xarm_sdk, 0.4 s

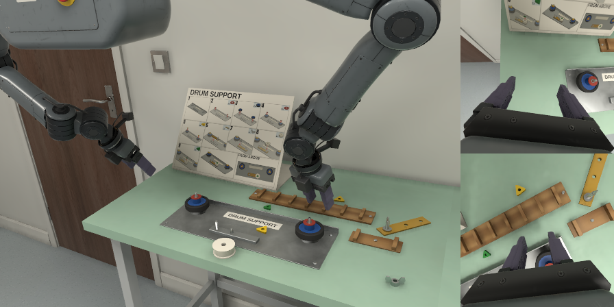R 302 -372 74, 36 -13 -92, -34 -94 -1, 44. L 250 157 119, 54 -16 -83, -28 -96 0, 85. Base. Camera -599 -604 608, 81 43 -39, 44 -89 -8
right.set_servo_cartesian([302.0, -372.0, 73.9, -179.6, -22.5, -20.3])
right.set_gripper_position(399)
left.set_servo_cartesian([249.9, 156.9, 119.1, 179.9, -34.0, -16.3])
left.set_gripper_position(769)
base.move(0.0, 0.0, 0.0)

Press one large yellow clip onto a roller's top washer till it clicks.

right.set_servo_cartesian([392.2, -387.3, 61.4, -180.1, -8.4, -23.0])
left.set_servo_cartesian([250.3, 156.9, 119.2, 179.9, -34.0, -16.2])
